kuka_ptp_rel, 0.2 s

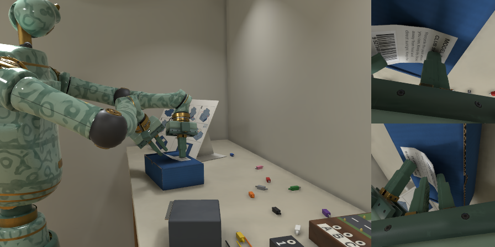R joints 73 25 -81 114 62 -89 9, 500 3 916, 53 33 -78, -78 -15 -60, 14. L joints 81 14 -76 62 116 -91 -6, 578 20 891, -6 -39 -92, 97 20 -15, 0. Torso joints 300. Base. Camera 391 -1126 1165, 17 98 -14, 98 -18 -3

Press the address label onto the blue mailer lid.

R: PTP_REL {A1 1.74, A2 0.85, A3 0.73, A4 1.57, A5 5.64, A6 -2.50, A7 1.08}
R: GRIP(18.1)
L: PTP_REL {A1 0.02, A2 0.01, A3 -0.03, A4 0.16, A5 -0.02, A6 0.01, A7 0.16}
L: GRIP(1.2)
